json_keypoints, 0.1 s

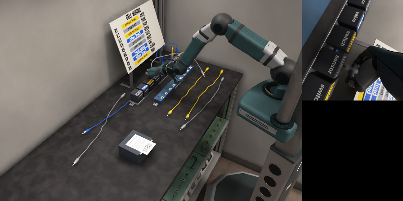R 749 178 86, 82 -36 -45, 40 92 0, 2, tips 18 34 106, 19 56 108, 7 45 63. Base. Camera -352 1096 1027, 59 -50 -63, -64 -77 0
{"arm": {"points": [650.9, 220.5, 140.7, 744.6, 167.9, 86.2, 753.4, 187.9, 86.3], "thumb": [17.9, 33.7, 106.2], "index": [18.6, 55.9, 107.9], "middle": [6.8, 45.3, 62.8]}, "base": [0.0, 0.0, 0.000]}

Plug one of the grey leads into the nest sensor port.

{"arm": {"points": [648.6, 220.0, 138.5, 742.6, 168.0, 84.1, 750.6, 186.4, 84.0], "thumb": [19.9, 47.6, 98.2], "index": [22.7, 38.0, 96.0], "middle": [6.8, 45.3, 62.9]}, "base": [-0.1, 0.0, 0.000]}
